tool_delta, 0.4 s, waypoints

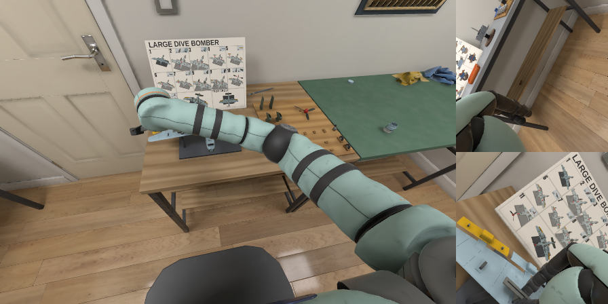R -148 390 385, 12 99 10, -13 -8 99, 0, tips 12 30 105, 14 47 106, 6 37 53. L -559 436 -104, 5 98 -21, 100 -5 3, 81, tips 13 10 103, 18 -89 104, 3 -90 105. Base. Camera 1338, 2 80 60, 100 -3 0

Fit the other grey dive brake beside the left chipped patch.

R498500500t501511496i501490496m500500500 L500500500 B500500500
